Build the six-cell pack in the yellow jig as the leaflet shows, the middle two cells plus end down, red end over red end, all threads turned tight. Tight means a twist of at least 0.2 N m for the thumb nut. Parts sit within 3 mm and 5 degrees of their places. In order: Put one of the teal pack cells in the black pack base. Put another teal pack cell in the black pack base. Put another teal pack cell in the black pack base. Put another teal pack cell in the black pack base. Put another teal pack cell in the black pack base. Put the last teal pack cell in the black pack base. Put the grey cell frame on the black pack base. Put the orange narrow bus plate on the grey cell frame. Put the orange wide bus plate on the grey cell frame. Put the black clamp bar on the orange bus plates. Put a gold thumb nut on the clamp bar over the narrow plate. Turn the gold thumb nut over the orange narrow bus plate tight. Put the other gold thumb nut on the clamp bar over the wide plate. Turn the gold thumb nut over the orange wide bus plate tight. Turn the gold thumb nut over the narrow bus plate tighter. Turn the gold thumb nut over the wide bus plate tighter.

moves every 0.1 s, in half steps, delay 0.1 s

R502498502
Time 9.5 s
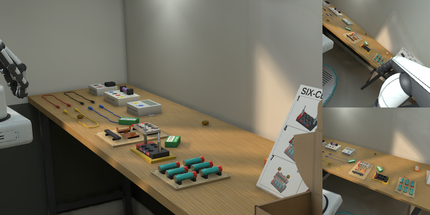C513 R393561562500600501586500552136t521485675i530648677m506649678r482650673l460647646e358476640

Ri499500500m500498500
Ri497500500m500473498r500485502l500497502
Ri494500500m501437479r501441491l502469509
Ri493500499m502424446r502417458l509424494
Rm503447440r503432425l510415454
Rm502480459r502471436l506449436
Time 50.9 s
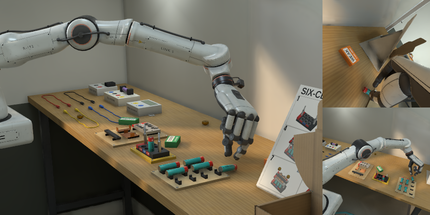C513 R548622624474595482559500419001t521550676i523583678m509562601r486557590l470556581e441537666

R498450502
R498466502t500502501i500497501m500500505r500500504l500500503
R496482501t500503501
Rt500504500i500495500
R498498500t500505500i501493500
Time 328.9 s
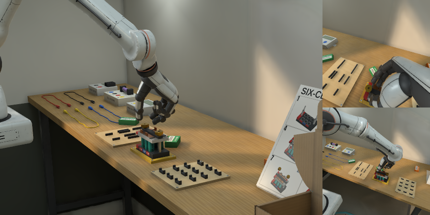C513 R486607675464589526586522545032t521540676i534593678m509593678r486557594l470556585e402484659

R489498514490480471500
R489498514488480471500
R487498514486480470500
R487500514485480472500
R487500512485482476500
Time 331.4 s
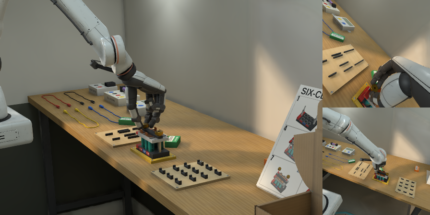C513 R483615680500600500573500568016t522549676i534587677m508586677r486557591l470556582e389477666

R500496500500516500500t502518494i498490497m500492497r500500496l501501496
R502496502500544500500t502519494r500500496
R500498502500564498500t502521493i498489497r499501496l500501497
R498498502500568498500t504524491i498488496m500490496r499501496l500501497
R498498500498558500500t506527490i498488496m499488495r500501496l500501497
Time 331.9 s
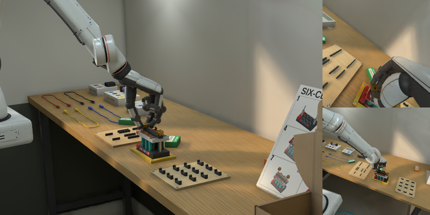C513 R483614680500600501592500539015t518549675i534585677m509586677r486557585l470557577e385475668

R498498500498540500500t508527490r500501497l500501497
R500496500498526500500r500502497
R500498500498518500500t510527490m500486494l500501498
R500498500498512500500
R498500500500510500500t512526491i497490496r499502499
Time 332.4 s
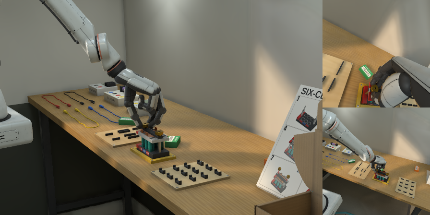C513 R483614680500600500599500510015t516550675i534584677m509588678r486559580l469559573e380474671

R498500500500508500500
R496502499500506500500t513525491
hold
R496502499500504500500t514525492
hold
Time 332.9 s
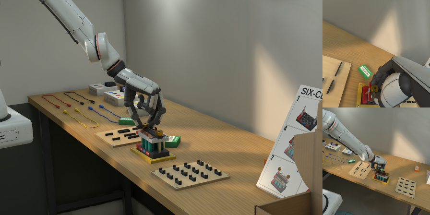C513 R483614680500600500600500507015t516549675i534584677m510588678r486561579l469559572e380474672

Rt515525491m498484492
R498502500
hold
hold
Rt501517494i499494498m499489495
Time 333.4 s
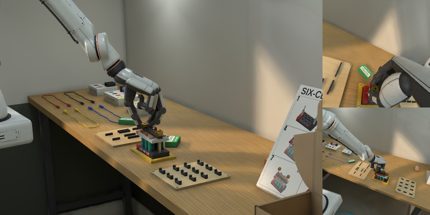C513 R483614680500600500600500506011t530552675i533582676m509587677r486561579l469559572e380474672

Rt494500500i500501500m500499500
Rt493495502i501503501m500502501
Rt494495501i500503500m501503500
Rt495496500i500503500m501503500
Rt497498500m500502500
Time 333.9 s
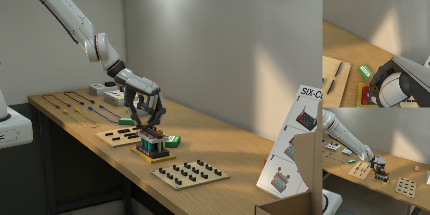C513 R483614680500600500600500505018t528547676i533585677m509590677r486561579l469559572e380474672

R498498498t498497499i500503500m500503500
R498494498t499497500i500503500
R500492498500494498500m500501500
R500494500500478500500t499498501r500499502l500499502
R500498500498460500500t496499501i500503502m500499501r501496514l501496513
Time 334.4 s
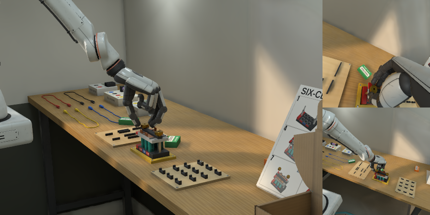C513 R483613680501600500600499509026t526543676i533589677m509593678r486561580l469559572e379473672

R500500498498436502500t496500500i500503501m500499500l501497512
R500500498500416502500t497499500i500502501
R499502496502426500500t499503499i500499499m500498499r499500502
R496508497502452500500t500510498i500495499m499495499r499501497l501500498
R498506500502476500500t501517496i499492498m499492497r500500496l501500496
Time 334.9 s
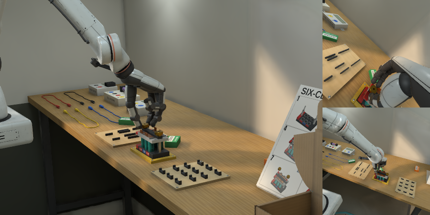C513 R483614680501600499578500563026t522544676i533591677m509591677r486557593l470556584e387476667

Rt501515496i499493499r500500496l501501496
Rt500494501i501503501m501504501r500500503l500500502
Rt500492502i501503501m501505502r500500503l500500503
Rt500502500i500499500m500500501r500500503l500499503
Rt501518495i499492498m499492497r500501498l500500498
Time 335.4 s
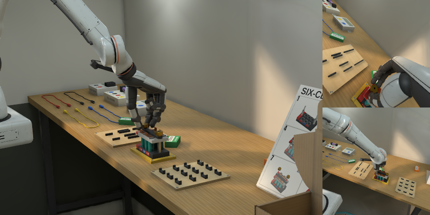C513 R483614680500600500573500568026t521543677i534590678m509591678r486557592l470556584e389477666

Rt503529490i498487496m499486495r500500496l501500496
Rt503527490i498488496m500488495r500500496
R500498502500508500500t503526491i498487496r500500496l501501496
R500498502500536500500r500501496l501501497
R498498502500560500500t504526491r500501496l501501497
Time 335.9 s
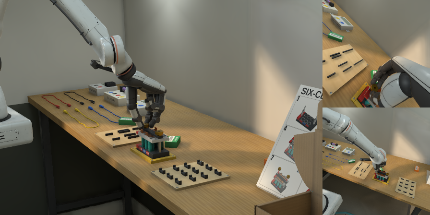C513 R483614680500600500577500564015t520549675i534586677m509585676r486557587l470557579e389477666

R498498502500568500500r499501496l500501497
R498498502500564498500
R498498500498548498500t508526491r499501497l500501497
R498498500498530500500
R500498500498520500500t511526491m499487495r500502498l500501498
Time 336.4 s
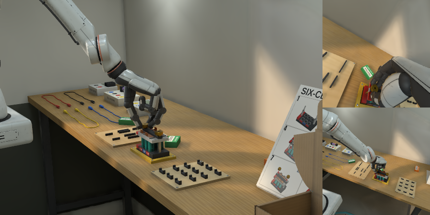C513 R483614680500600501599500517015t517550675i534585677m510587677r486558582l469558574e381474671

R500498498498514500500
R500498498500510500500
R498498498500508500500i497491497m498485494r499502498l500500499
R498500498498508500500t512527490
R498500498498508500500
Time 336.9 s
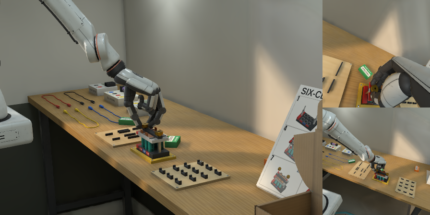C513 R483614680500600500600500508016t517549675i533584677m510588678r485561580l469559572e380474672

hold
Rt513527490m498484492
hold
hold
Rt508518495i499494498m499489496
Rt494503499i500499500m501497499
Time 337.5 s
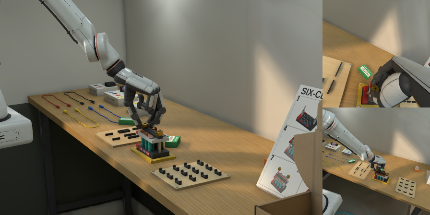C513 R483614680500600500600500506014t526551675i532583677m508589678r485561579l468559572e380473672

Rt491498500i500502500m501501500
R499502496500502500500t492498499i500502500m500502500
Rt494498499i500503500m500503500
R500500498m500502500
Rt499498500i500503500m500502500
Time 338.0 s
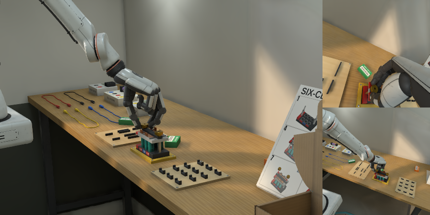C513 R483614680500600500600500505021t518546675i533587677m509591678r485561579l468559572e380474672

R500494500t500498500
R500490498500494498500
R500492498500472500500t501498500r500499502l500499502
R500498498500448502500t504497501i501503501r501496515l502496513
R498502498500424502500t504504500i500500501m500497499r501497513l501497511
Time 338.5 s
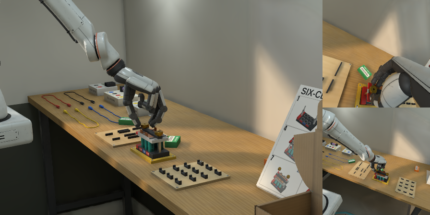C513 R483613680501600500599499512026t517544675i533590677m509593678r485561580l468559572e379473671

R496502497500414502500t503500501i500500501m500498500r500499510l501499508
R498504498500434500500t502507499i499496499m500496499r500500501l501500501
R500508498502460500500t502515496i499492498m500493498r500500496l501501496
R500506500t500498501i501500500m500500501r500500501l501500501
R500500500502496500500t499494502i501503501
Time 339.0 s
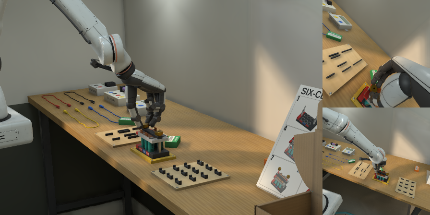C513 R483614680500600499575500567019t522548675i533588677m509587676r486557592l470556582e389477666

Rt499493502m500504502l500500502
Rm500502500l500500501
Rt500503500i500497500m500496500
Rt500507500i500494500m500494500
Ri500494500
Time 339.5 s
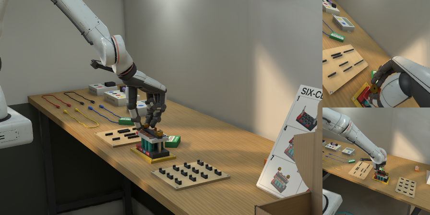C513 R483614680500600500573500568026t522542677i534590678m509590678r486557594l470556585e390477666

Rt500505499i499497499m500498499r500500499l500500499
Rt501513496i499495498m500495497r500500496l500500497
Rt501519494i498492497m499492496l501500496
R500498500500504500500t501514495i499493497m500494497r500500496l501501496
R500498502500530500500t501512496i499494498m500495498r500500496l501501496
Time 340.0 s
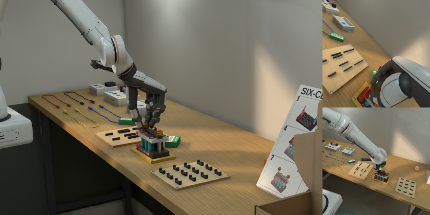C513 R483614680500600500573500568016t522548677i534586678m509585677r486557591l470556582e390477666

R500498502500556500500r500500496l501501497
R498496502500568498500t502517495i498492498m499493498r500501496l500501497
R498496500500568498500t505522493i498490497m499491496r500501496l500501497
R496498499498550500500t507524492i498488496m499490495r499501496l500501497
R498498502498532500500t509524492r499501496l500501497
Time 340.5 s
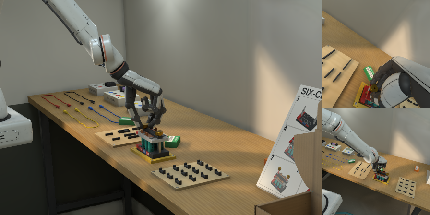C513 R483614680500600501596500528015t517548676i534586678m508585677r486558585l470558576e383474670

R498498500498520500500t510523493i498490497l500501497
R498498498498516500500t510522493r500502498l500501498
R498500498498512500500
R498500498500508500500
R498500498500508500500t510521493i498492497m499485494r499502499
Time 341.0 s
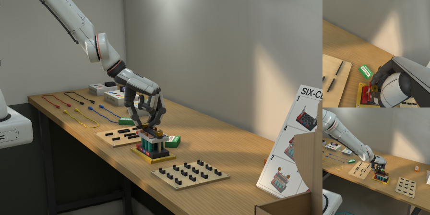C513 R483614680500600500600500509016t517549676i534584678m509588678r486560580l469559573e380474672

hold
Rt511521493
Rr500500499
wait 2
R498502498500504500500t505510497i499496499m499492497
Rt499500500i500499500m500499500
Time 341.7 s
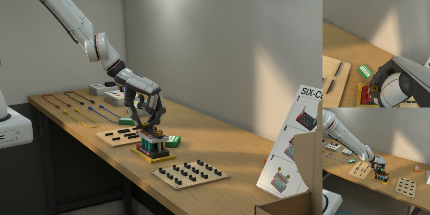C513 R483614680500600500600500507016t519548676i534584677m509589679r486561579l469559572e380474672

Rt500499500i500501500m500501500
Rt501499500i500502500m500502500
Rt501499500i500502500m500503500
Rt500498500i500502500m500503500
Ri500502500
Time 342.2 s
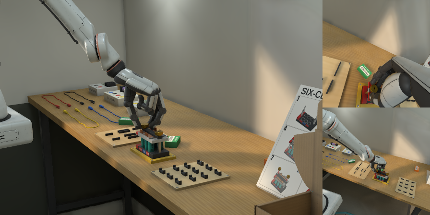C513 R483614680500600500600500505023t519545676i535588678m509592679r486561579l469559572e380474672

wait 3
R498496500t501497500i499502500m500503500r500499502l501498503
R498494500t502496500i499503500m500502500r501499505l500498505
R500492500500490498500t502497500m500502499r501495507l500496505
R500494500500474500500i500502500m500500499r500498508l500498507
R500498498498452500500t501503500i500499500m500498499r499499509l501499508
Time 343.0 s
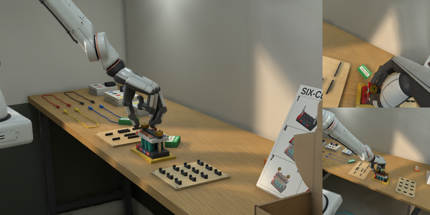C513 R483613680501600500600499508031t520541676i534592678m509594678r486559585l469557577e379473672

R500500498498428502500t502509498i499495499m500495499r499501504l501501504
R500502498500428502500t501500500i499500500m499500500r500500503l501500503
R499508496502450500500t501507498i500497499m500497499r500500499l501500499
R498508498502474500500t501513496i500494498m500495498r500500496l501501496
R498504500502490500500t501517496i499492498m500493498l501501496
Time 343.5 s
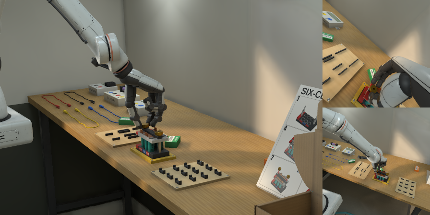C513 R483614680501600499582500557024t522545676i533590677m509591677r486557593l470555584e386476667

Rt501510498i499495499m500497499r500500496l501501496
Rt501507499m500499500r500501496l501501497
Rt501504499i500497499m500501500r500501496l501501497
Rt501512496i499493498m500497499r500501496l500501497
Rt502523492i498488496m499492497r500501496l500501497
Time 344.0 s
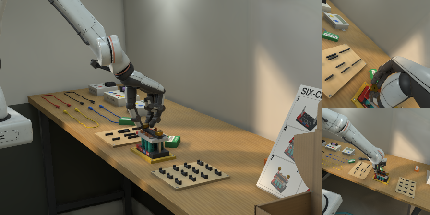C513 R483614679500600500580500561018t522548675i533588677m509587676r486558585l470557577e388476666

R500498502500514500500t503524491m499491496l500501497
R500498502500536500500t503525491i498486496m500491497r499501497
R500498502500552500500r499502498l500501498
R500498500500558500500m500491497
R498500500500550498500t507524491r500502499
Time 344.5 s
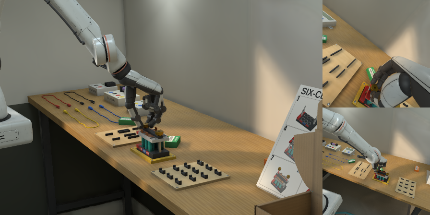C513 R483614680500600500591500541015t518550675i534587677m509586676r486560581l469559573e384475669

R498500500498536498500t509525491m499490496r500501499
R498500500498524500500
R500498500498516500500
R500498500498512500500
R500498500500510500500t510524491i497486495
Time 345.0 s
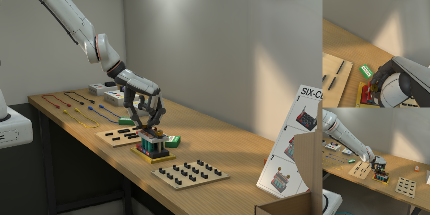C513 R483614680500600500599500512014t518551674i534586677m508585676r486561580l469560572e380474671

R500498500500508500500
R500498500500506500500
Rt511524491i496486495
hold
hold
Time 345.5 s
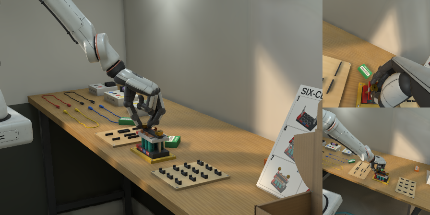C513 R483614680500600500600500506014t518551674i534586677m508585676r486561580l469560572e380474672

Rt506512496i498493497m500496498
Rt499500500i501500500m500499500
Rt500499500i501501500m500501500
R500498500500502500500t500499500i500502500m500502500
Rt501501500i500501500m500501500
R500494502t501501500i500501500m500501500
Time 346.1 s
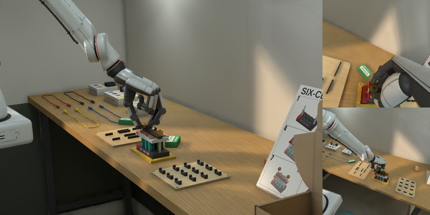C513 R483614680500600500600500505019t517547675i535589677m508587676r486561580l469560572e380474672

R500490502500490500500t501499499i500502500m500503500
R500492500500470500500t501499499m500502500
R500498498498448502500t501502499i500499500m500499500
R500502498498426502500m500497500
R498502498500416500500
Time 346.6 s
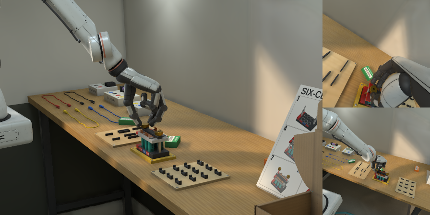C513 R483613680500600499594500533020t518547674i535589677m508588676r486561580l469560572e381474670

R499506496502436500500t499503500
R499510496504464501500r501500500l499500500
R498506500502484500500t499503500
Rt500503499
Rt500503499r499500500l501500500
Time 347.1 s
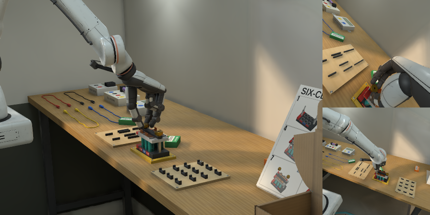C513 R483614680501600499573500568019t518547675i535588677m508586676r487561580l468559572e389477666

R500500500t504497502i499499501m501503502r499496514l502496512
Rt504496502i499497501
Ri499496500
Rt502505499i499498499m500497499
Rt503517495i499493497m499492496r500501497l501501498
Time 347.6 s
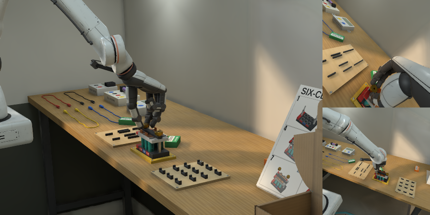C513 R483614680501600500573500568021t520546676i534586678m509589678r486557593l469555584e389477666

Rt504527491i498488496m499487495r500500496l501501496
R498498500502506500500t504528490i498486495m499489495r500500496
R500498502502532500500i497486495m500489496r500500496l501501496
R500498502500558500500t504527490i497485495r500500496
R497498504498568500500r500501496l501501497
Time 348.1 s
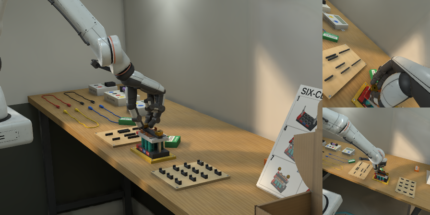C513 R483614680500600501583500556014t518549675i534586677m508584676r486557588l470557579e388477666

R498498502498566500500t508527491r500501496l500501497
R498498500500550498500
R498498500500532498500t513526491i497488496r500501496l500501497
R498498500498520500500
R498498500498514502500t515523492i497489496r499501497l500501497
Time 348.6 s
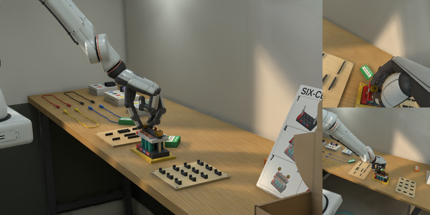C513 R483614680500600501599499514014t512550675i534584677m510587678r486559582l470559574e381474671

R498498500498510502500t516522493i498490497r499502498
R498500500498510500500t516521493
Rt514521493i498491497r500502499
R498500498500506500500t509521493
hold
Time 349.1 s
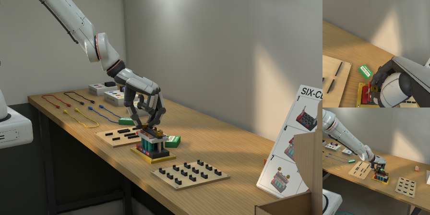C513 R483614680500600500600500507016t520549676i534584677m510588678r486561579l469559572e380474672

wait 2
Rt504510497i499496499m499493497
Rt500499500i500501500m500501500
hold
Rt500499500i500501500m500502500
Rt500498500i500501500m500503500
R500500500i500502500
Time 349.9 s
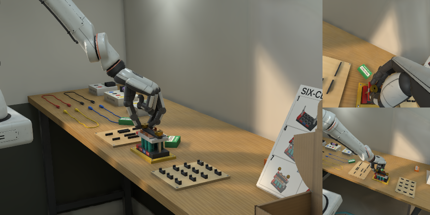C513 R483614680500600500600500505020t519546676i534586678m510590679r486561579l469559572e380474672

Rt500498500
hold
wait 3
R500496500t501498500i500503500m500502500r501499502l500499502
R500494500500498500500t502497500l499499502
R500490500i499503500m499502500r500497508l500499506
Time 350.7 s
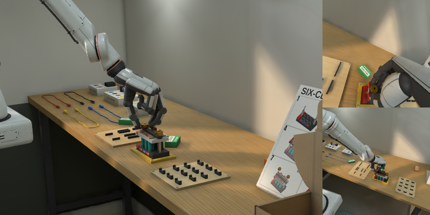C513 R483614680500600500600500505025t519544676i534588678m510592678r486561579l469559572e380474672

R498490500m499500499r499498506l502496506
R498486500502498502500l502498508
R500482500502496502500t501499501r500498505e490494498
R502476498l500501504e476504499
R496472497r500499504l500500502
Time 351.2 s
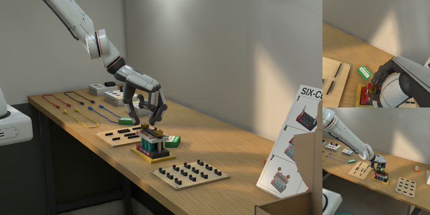C513 R483612680500600501600500507030t521541676i533592678m509593677r486557588l470556582e380472672

R499462494498504500500r500500503l500499502
R498478491498508500500r500501502
R499492494500510502500
R501498496500508502500
R500500498498508502500
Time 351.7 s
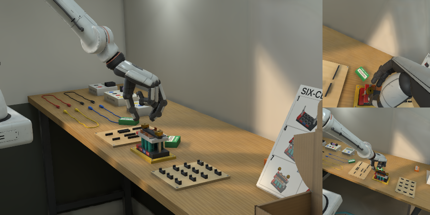C513 R483608679500600501600500504031t521540677i533592678m509593677r486557593l469555585e375472672

R500500498498508500500
R501500496498510500500
R501500496500512500500
R501498496500514500500
R502498492498516500500
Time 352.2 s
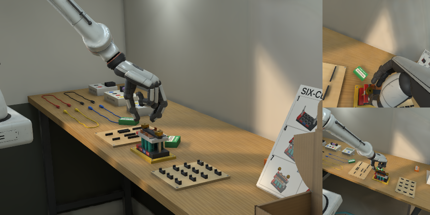C513 R484608679499600501600501496031t521540677i533592678m509593677r486557593l469555585e375472672

R504498489498524500500
R507498487500530500500
R507498485500534500500
R507498485498536500500
R507498487498536500500
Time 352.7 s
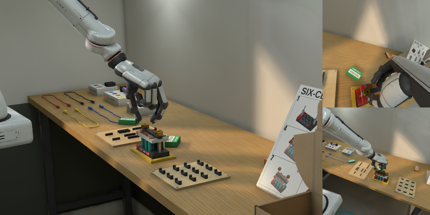C513 R485608676499600501596501473031t521540677i533592678m509593677r486557593l469555585e377473673

R507498487500536500500
R507498485500536500500
R505500485498536500500
R505502487498536502500
R507500487500536502500
